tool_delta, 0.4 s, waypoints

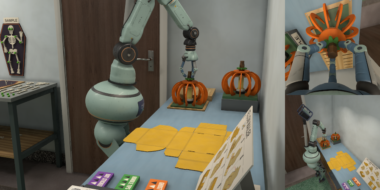R 284 337 1895, 0 100 1, -46 -1 89, 37, tips 0 -27 147, 23 13 146, -23 14 146. Base. Camera 1307, 0 24 97, 100 1 0

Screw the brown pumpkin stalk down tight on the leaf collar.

R500500500501500394499t500500500i500500500m500500500 B500500500
